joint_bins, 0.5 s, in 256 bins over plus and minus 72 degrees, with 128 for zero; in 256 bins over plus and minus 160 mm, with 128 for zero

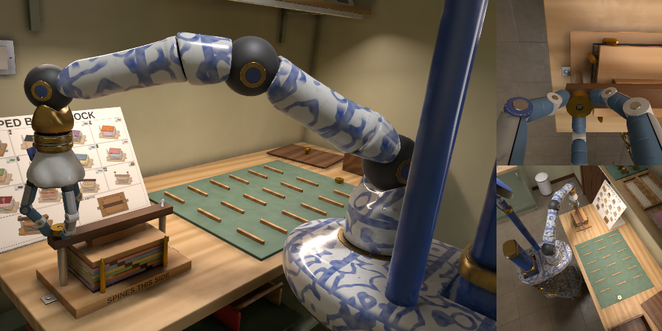R joints -58 55 -14 53 11 74 166, 440 482 141, 1 -1 -100, -49 -87 1, 26, tips 0 -21 146, 19 11 147, -17 10 146. Torso joints 523. Base. Camera -265 772 508, 64 -71 -31, -72 -69 8

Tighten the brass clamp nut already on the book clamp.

129 127 131 129 126 127 114 48 128 117 132 143 136 135 115 136 135 128 128 128 128
